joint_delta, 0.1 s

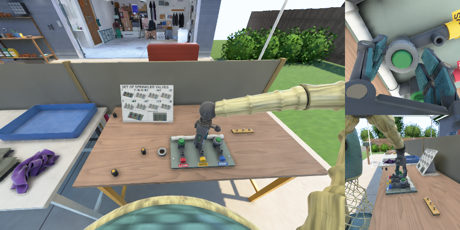R joints 117 48 54 128 -86 -67 -161, 568 -177 85, 0 0 -100, -82 58 0, 61. Torso joints 608. Base. Head 0 41. Camera 135 -1 665, 76 -1 -65, -1 -100 0

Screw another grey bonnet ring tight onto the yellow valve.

R499500500500499500500486 T501 B500500500
